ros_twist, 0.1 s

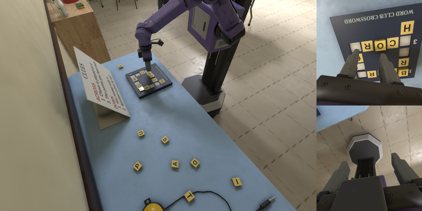R 338 -119 247, 0 0 -100, 0 -100 0, 94. L 543 162 81, 0 0 -100, 15 99 0, 44. Base. Camera 697 889 673, -16 -58 -80, -94 33 -5

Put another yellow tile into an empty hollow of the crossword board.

right_twist: {linear: {x: 0.000, y: 0.000, z: 0.000}, angular: {x: 0.00, y: 0.00, z: 0.00}}
right_gripper: {position: 0.094}
left_twist: {linear: {x: 0.000, y: 0.000, z: 0.000}, angular: {x: 0.00, y: 0.00, z: 0.00}}
left_gripper: {position: 0.044}
cmd_vel: {linear: {x: 0.034, y: 0.000}, angular: {z: 0.01}}
